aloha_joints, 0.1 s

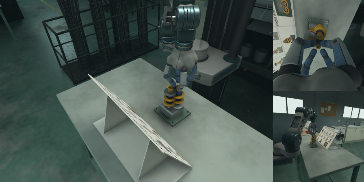R joints 57 -109 30 68 -1 82 -91, 431 214 1033, 0 1 -100, -80 60 0, 24, tips 0 -22 157, 21 0 157, 0 21 157, -21 0 157. Torso joints 578. Base. Camera 894 598 1503, -41 -64 -65, -80 59 -6
[1.003, -1.898, 0.527, 1.181, -0.014, 1.429, -1.584, 0.15, 0.000, -0.022, 0.157, 0.021, 0.000, 0.157, 0.000, 0.021, 0.157, -0.021, 0.000, 0.157, 0.578, 0.000, 0.000, 0.000]

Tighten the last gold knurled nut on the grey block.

[1.008, -1.900, 0.535, 1.195, -0.025, 1.407, -2.038, 0.15, 0.000, -0.022, 0.157, 0.021, 0.000, 0.157, 0.000, 0.021, 0.157, -0.021, 0.000, 0.157, 0.578, 0.000, 0.000, 0.000]
